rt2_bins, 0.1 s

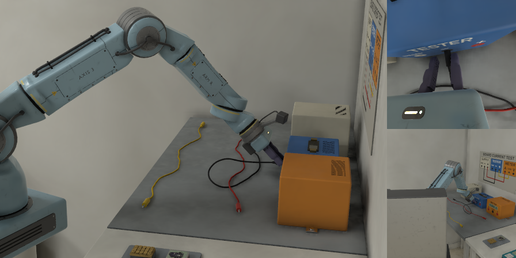R 599 -462 844, 23 -66 -71, -94 -34 1, 24. Base. Camera -850 -1083 1417, 81 50 -30, 52 -85 1

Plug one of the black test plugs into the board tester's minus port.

0 126 133 135 128 128 135 169 128 128 128
